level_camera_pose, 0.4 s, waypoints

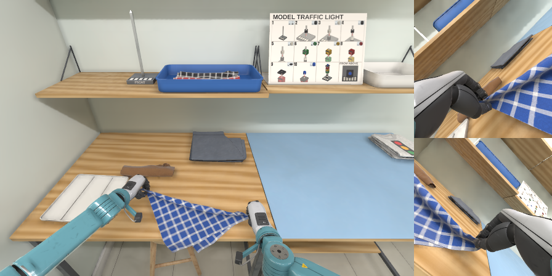R 151 593 393, 0 82 57, -1 -57 82, 0, tips 13 41 125, 20 50 125, 4 48 125. L -245 592 494, 8 89 45, -16 45 -88, 0, tips 16 -38 124, 21 -53 125, 4 -53 124. Base. Head 0 34. Camera 1434, 0 56 83, 100 0 0
R538648348500582557499443582000t500500500i500500500m500500500 L439648374508589545484545412000t500500500i500500500m500500500 B500500500 E500500

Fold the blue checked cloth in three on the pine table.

R538652349500581558499442581000t503518494i500490496m500496498 L439651376508589545482546413000t501491497i499508497m500502499 E501500
